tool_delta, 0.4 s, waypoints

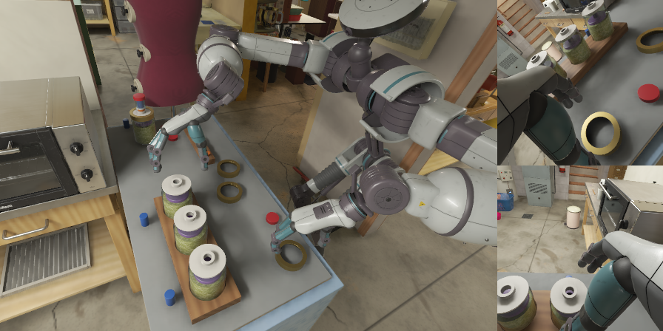R -132 480 546, 5 91 -41, -99 -2 -16, 103, tips 21 -4 153, 34 120 154, 9 120 155. L 198 572 384, 0 100 0, 99 0 12, 103, tips 22 4 153, 34 -119 155, 9 -119 154. Camera 673, 7 64 76, 99 -11 0

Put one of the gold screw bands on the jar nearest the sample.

R486491506489524519499t500500500i500501500m500500500 L513494525500500500499t500498500i500501500m501500500
